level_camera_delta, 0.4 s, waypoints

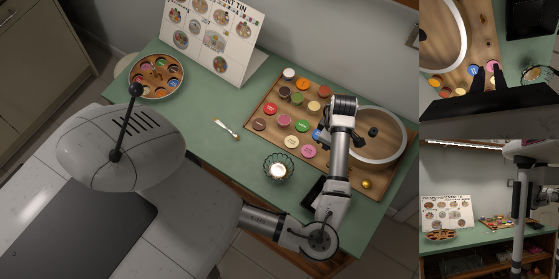R 270 1183 555, -1 100 0, -58 0 -81, 20. Base. Camera 1312, -8 89 44, 100 9 0

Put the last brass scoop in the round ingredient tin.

R568520447500500500500 B500500500
